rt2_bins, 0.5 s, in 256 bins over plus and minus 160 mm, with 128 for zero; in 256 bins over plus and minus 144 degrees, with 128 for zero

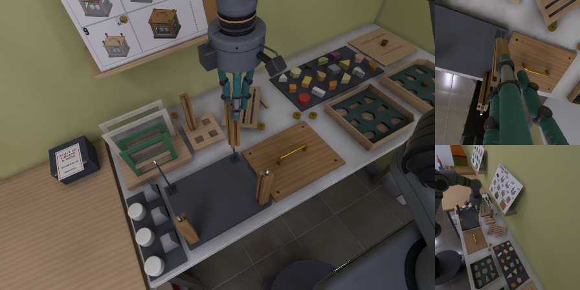R 531 87 257, 0 2 -100, 88 -47 -1, 29. Base. Camera 192 273 670, 53 -19 -82, -46 -89 -9

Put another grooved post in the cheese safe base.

0 128 128 74 128 128 128 255 128 128 128
